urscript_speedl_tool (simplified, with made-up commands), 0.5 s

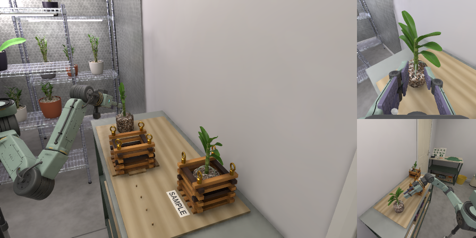R -298 447 1150, 29 50 82, 94 0 -33, 32. Base. Camera 1454, 1 41 91, 100 -2 0

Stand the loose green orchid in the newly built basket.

speedl(in_tool([0.003, -0.002, 0.081, 0.00, 0.00, 0.00]), a=5)
rq_move(187)
set_base([0.000, 0.000, 0.000])
